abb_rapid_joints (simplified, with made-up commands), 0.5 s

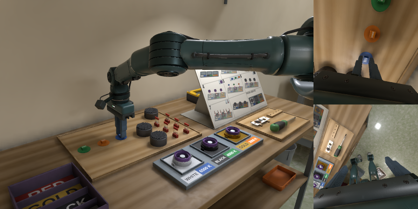R joints 117 36 -92 105 -65 97 -109, 399 -119 312, 0 0 -100, 0 -100 0, 110. L joints 73 93 -100 62 -76 67 -80, 277 709 28, 0 1 -100, 73 68 0, 19. Torso joints 400. Base. Camera -494 521 447, 93 7 -37, 8 -100 1
T_ROB_R: MoveAbsJ [116.9,35.7,-91.9,105.5,-65.2,97.3,-109.1], v10, fine, tool0;
T_ROB_R: g_MoveTo 110.0;
T_ROB_L: MoveAbsJ [73.5,92.5,-100.2,62.3,-76.4,66.7,-80.1], v10, fine, tool0;
T_ROB_L: g_MoveTo 19.3;
Set_torso [399.6];
Set_base [0.0,0.0,0.0];

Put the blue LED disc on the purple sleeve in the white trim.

T_ROB_L: MoveAbsJ [73.1,92.3,-100.5,62.1,-76.0,66.0,-80.2], v10, fine, tool0;
T_ROB_L: g_MoveTo 9.3;
